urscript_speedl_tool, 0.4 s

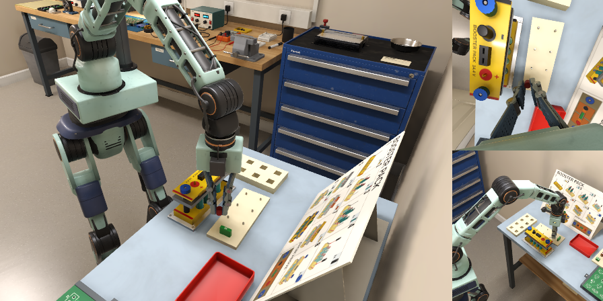R -1 562 594, 1 100 0, 100 -1 -10, 14. Base. Camera 1488, 1 56 83, 100 -3 0

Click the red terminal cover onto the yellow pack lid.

speedl(in_tool([0.078, -0.102, -0.143, 0.00, 0.00, 0.32]), a=5)
rq_move(241)
set_base([0.000, 0.000, 0.000])
